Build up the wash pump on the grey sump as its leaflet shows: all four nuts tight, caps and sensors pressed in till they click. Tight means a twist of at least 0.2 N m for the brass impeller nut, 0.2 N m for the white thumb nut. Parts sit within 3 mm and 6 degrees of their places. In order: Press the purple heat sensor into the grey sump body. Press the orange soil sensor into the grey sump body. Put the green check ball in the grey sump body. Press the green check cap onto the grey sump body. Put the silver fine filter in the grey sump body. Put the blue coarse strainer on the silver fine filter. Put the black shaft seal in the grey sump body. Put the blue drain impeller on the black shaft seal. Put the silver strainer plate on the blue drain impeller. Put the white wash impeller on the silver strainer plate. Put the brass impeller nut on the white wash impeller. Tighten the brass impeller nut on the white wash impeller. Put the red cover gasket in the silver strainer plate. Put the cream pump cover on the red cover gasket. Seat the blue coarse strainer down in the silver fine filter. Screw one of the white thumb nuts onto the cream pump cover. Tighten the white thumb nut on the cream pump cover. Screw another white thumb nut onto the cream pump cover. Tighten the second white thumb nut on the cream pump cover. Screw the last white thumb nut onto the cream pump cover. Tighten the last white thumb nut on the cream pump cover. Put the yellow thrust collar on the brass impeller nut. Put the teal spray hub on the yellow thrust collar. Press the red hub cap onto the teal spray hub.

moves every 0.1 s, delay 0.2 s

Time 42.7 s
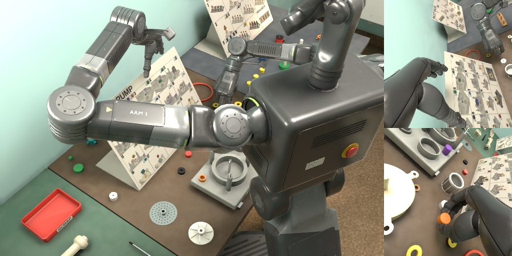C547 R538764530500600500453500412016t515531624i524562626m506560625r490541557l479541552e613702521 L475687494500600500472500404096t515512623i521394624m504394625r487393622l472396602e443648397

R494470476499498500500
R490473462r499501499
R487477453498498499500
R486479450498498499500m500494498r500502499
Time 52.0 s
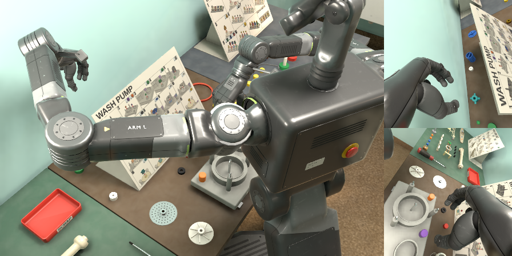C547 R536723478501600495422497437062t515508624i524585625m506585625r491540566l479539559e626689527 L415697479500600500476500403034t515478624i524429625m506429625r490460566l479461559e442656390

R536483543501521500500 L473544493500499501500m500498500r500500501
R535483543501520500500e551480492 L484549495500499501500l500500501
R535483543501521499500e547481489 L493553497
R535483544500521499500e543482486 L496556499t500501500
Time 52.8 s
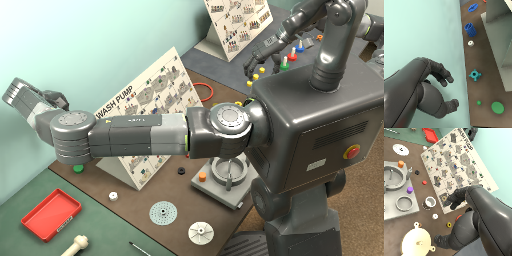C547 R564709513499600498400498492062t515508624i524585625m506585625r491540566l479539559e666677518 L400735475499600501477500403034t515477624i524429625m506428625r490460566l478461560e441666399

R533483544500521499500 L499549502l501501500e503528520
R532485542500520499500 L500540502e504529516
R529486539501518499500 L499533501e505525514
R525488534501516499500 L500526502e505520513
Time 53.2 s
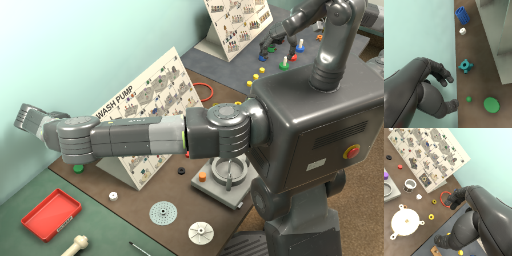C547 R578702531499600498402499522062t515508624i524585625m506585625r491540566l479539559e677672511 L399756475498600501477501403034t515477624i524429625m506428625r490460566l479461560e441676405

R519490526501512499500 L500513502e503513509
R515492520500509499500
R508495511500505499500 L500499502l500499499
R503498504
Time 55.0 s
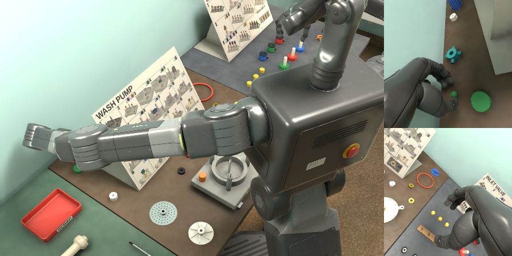C547 R589697546500600499410501544062t515508624i524585625m506585625r491540566l479539559e680669509 L400773474500600500478500402025t515472623i524432625m506431624r490460565l479461558e444688410

Lt500495499i500503499m500503499r500500497
Lt499506502i501499501m500500501r500500503l500500503
Lt499503502i500502501m500502501
Lt499502502i500501501m500502502
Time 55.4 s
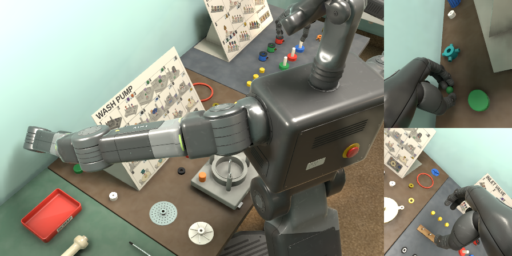C547 R589697546500600499410501544062t515508624i524585625m506585625r491540566l479539559e680669509 L400774474501600499478500402014t516466622i523436624m506435624r491460562l479461556e445689411

Lt500498501i500504500m500504501l500500501
Lt500497500i500505500m500504500
Lt500496500m500505500
Lt500496500i500505500m500505500
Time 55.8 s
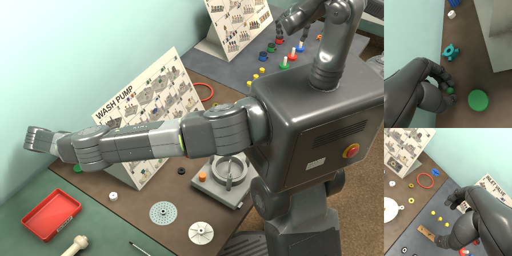C547 R589697546500600499410501544062t515508624i524585625m506585625r491540566l479539559e680669509 L400774474501600499478500402013t515467624i524439625m506439625r490460566l479461559e445689411

Lt500501500i500505500m501500500
Lt500498499i500501499m500502499
Lt500492498i499502499m500503498r500500499l500500499
Lt501487496i499503498m499505497r500500497l500500497
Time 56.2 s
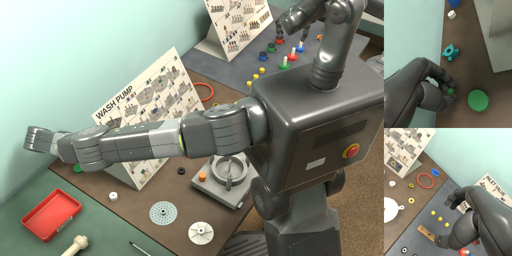C547 R589697546500600499410501544062t515508624i524585625m506585625r491540566l479539559e680669509 L400774474501600499478500402011t515467625i524443626m506441626r490460566l479461559e445689412

L501495501t501487496i499504498m500506497
L501492501i499505498m500506498r500500497l501500497
L501489501t500491497r500500497l501499498
L500486501t501490497l501499498e498496493
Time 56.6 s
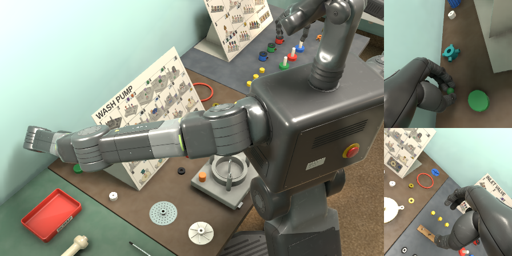C547 R589697546500600499410501544062t515508624i524585625m506585625r491540566l479539559e680669509 L400773474501600499478500402008t516465624i524442625m506441625r491460563l479461556e445689411

L500483501r500500497l500500498
L500483501t501489497l500500498
L500487501r499500497l500500498
hold
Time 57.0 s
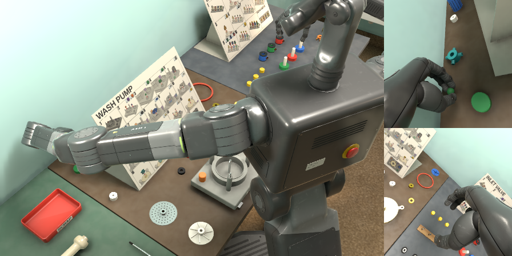C547 R589697546500600499410501544062t515508624i524585625m506585625r491540566l479539559e680670509 L400768475501600499478499402008t516465624i524442625m506441625r491460559l479460554e444686407

Lr500499498l500499498
hold
hold
Lr499498499l500499499
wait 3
L500482501
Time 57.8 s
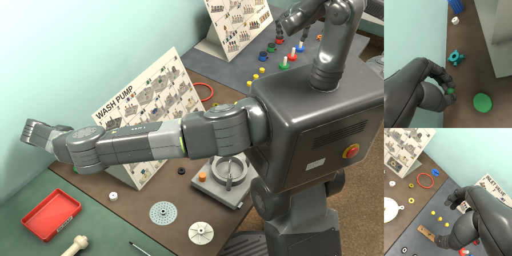C547 R589697546500600499410501544062t515508624i524585625m506585625r491540566l479539559e680670509 L400767475501600499478500402008t516465624i524442625m506441625r490458556l478458551e443686407

L499466501
L499451500
L500444499
L506442492500503499500
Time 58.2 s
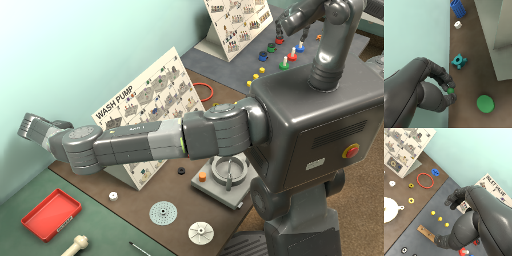C547 R589697546500600499410501544062t515508624i524585625m506585625r491540566l479539559e680670509 L400757475501600499478499403008t516465624i524442625m506441625r490458556l478458551e442680402

L513447483500507499500
L522461470500511499500
L529474461500514499500
L534487455500516499500
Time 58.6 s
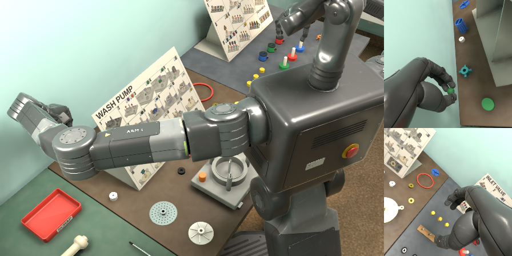C547 R589697546500600499410501544062t515508624i524585625m506585625r491540566l479539559e680670509 L404737469501600500470500405008t516465624i524442625m506441625r490458556l478458551e442671390

L535494454500516500500
L535498452499515500500
L535499453499515499500
L536499454500515499500e517486464
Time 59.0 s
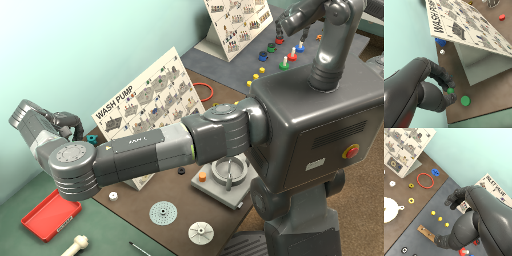C547 R589697546500600499410501544062t515508624i524585625m506585625r491540566l479539559e680670509 L417734450500600499450499413008t516465624i524442625m506441625r490458556l478458551e447665372

L536499455500516499500e518488467
L539499458500516499500e520489468
L544499464500515499500
L551499476500515499500
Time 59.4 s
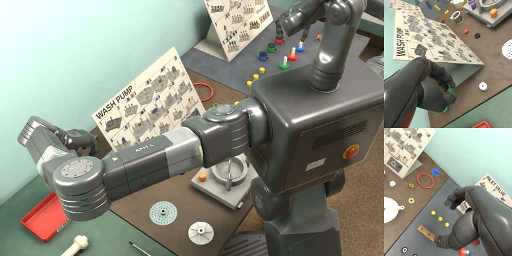C547 R589697546500600499410501544062t515508624i524585625m506585625r491540566l479539559e680670509 L432734432500600499433500426008t516465624i524442625m506441625r490458556l478458551e454659359

L555499491499516499500
L555499506499516500500
L554499516500515500500
L554499522500515499500t500491497i499504499r500499500
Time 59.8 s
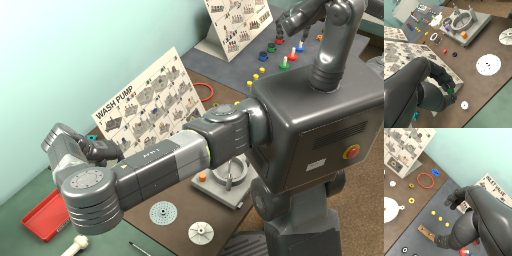C547 R589697546500600500410501544062t515508624i524585625m506585625r491540566l479539559e680670509 L453733426500600499419499442008t516465624i524442625m506441625r490458556l478458551e459656352

R500500501 L554499524500515499500t499493498i500503500m500505498
L553499523500515499500l500500501
L553499523501515499500
L553499523501515499500t500492498i499503499
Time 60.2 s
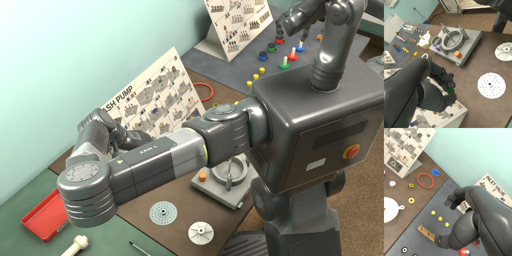C547 R589697546500600500410501544062t515508624i524585625m506585625r491540566l479539559e680670509 L474733435500600499408500461008t516465624i524442626m507441626r490457556l478458551e454658358

L554498523500515500500
L553499523500515500500
L553499523500515499500
L553499523501515499500e485526562
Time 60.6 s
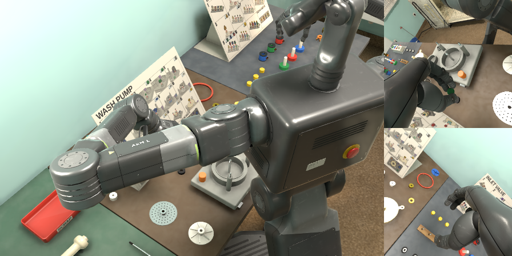C547 R589697546500600500410501544062t515508624i524585625m506585625r491540566l479539559e680670509 L496733444500600499402500481008t515465625i524443626m507441626r490457556l478458551e446666374

L553498522501515500500e490524569
L553498522501515500500e496523574
L553499522500515499500e504523578
L553499523500515499500e512521580
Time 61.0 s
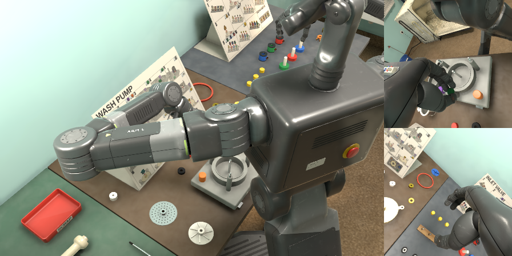C547 R589697546500600499410501544062t515508624i524585625m506585625r491540566l479539559e680669509 L517733454500600499400500502008t515465625i524443626m507441626r490457556l478458551e441676402

L552499522501515500500t500491497e520518578
L553499521501515500500t501489496i499504498m499506497e528515576
L553500521501515499500t501488496
L552503521500515499500m499507497
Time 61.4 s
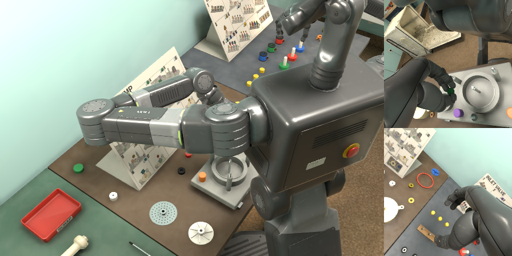C547 R589698546500600499410501544062t515508624i524585625m506585625r491540566l479539559e680670509 L539733463500600500403500524008t516465624i524443625m506441626r490457556l478458551e449684434

L550510520500515499500
L540523515501512499500
L528535510501509500500
L514541504501505500500e519520508
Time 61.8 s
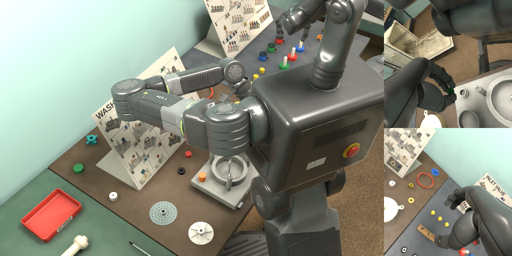C547 R589698547500600499410501544062t515508624i524585625m506585625r491540566l479539559e680669509 L558738472500600499410501543007t516464624i524443625m506441625r490457556l478458551e466690457

L505539500e510518499
L500532499e503515495
L499525499t500491497m500505498l500500499e502512495
L499514499t499493497i500503499
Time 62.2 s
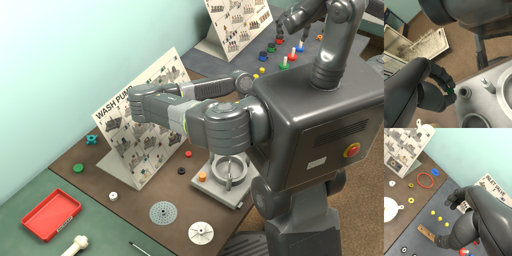C547 R589698546500600499410501544062t515508624i524585625m506585625r491540566l479539559e680669509 L562753473500600499412500547007t516464624i524443625m506441625r490457556l478458551e472698458

Ll501500500
Lt499493498m500504498
Lt500492498
hold
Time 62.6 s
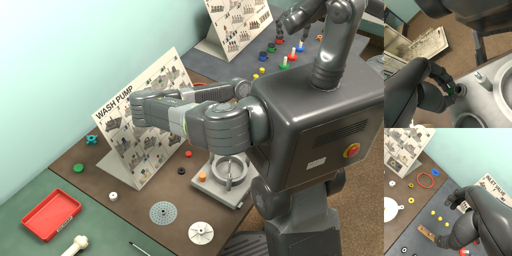C547 R589698547500600499410501544062t515508624i524585625m506585625r491540566l479539559e680669509 L562757473500600500412500547008t515465624i524443625m506441625r490457556l478458551e472700458

hold
L499499499
L498499499
hold
hold
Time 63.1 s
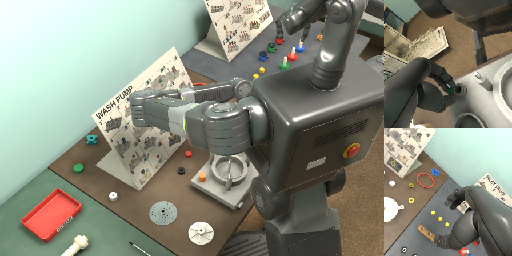C547 R589698546500600499410501544062t515508624i524585625m506585625r491540566l479539559e680669509 L562757473500600500411500547008t515465624i524443625m506441625r490457556l478458551e472700457

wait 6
L499501498
L499504497
L500506496
L500505497
L500503498
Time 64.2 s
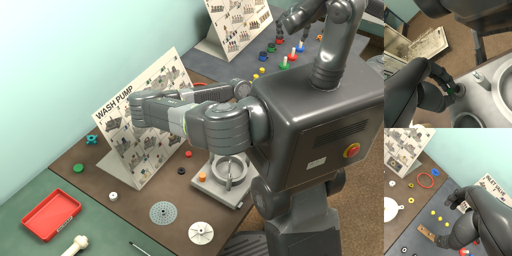C547 R589698547500600499410501544062t515508624i524585625m506585625r491540566l479539559e680669509 L562758472500600500411500547008t515465624i524443625m506441625r490457556l478458551e472700457

L499502499
hold
L499501499
L500502499
